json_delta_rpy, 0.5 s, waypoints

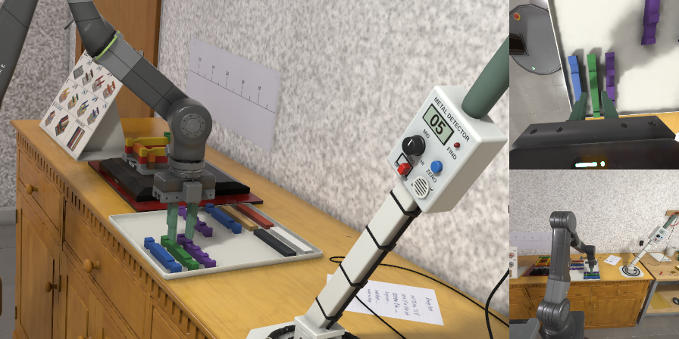R 492 -179 58, 0 0 -100, 100 2 0, 26. Base. Camera -39 -1327 559, 49 83 -27, 87 -48 10

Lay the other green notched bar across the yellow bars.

{"arm": {"position": {"x": 0.4, "y": 1.5, "z": -34.2}, "rotation": {"roll": 0.1, "pitch": -0.2, "yaw": 0.0}}, "base": {"forward": 0.1, "left": 0.1, "turn_left": 0.0}}
